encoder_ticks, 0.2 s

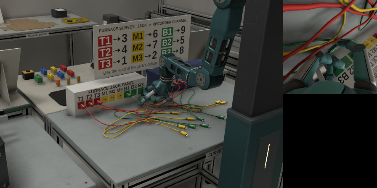R joints 0 5 92 1 -96 -51, 470 77 7, 41 51 -76, 47 59 65, 47, tips 0 29 107, 29 17 153, -28 16 152. Torso joints 783. Base. Camera -836 1017 730, 76 -53 -39, -57 -82 3
2046,2104,3097,2055,950,1470,47,0,29,107,29,17,153,-28,16,152,783,0,0,2048

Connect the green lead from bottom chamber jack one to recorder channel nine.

2071,2120,3074,2065,960,1328,47,0,30,107,28,16,153,-28,16,153,783,0,0,2048
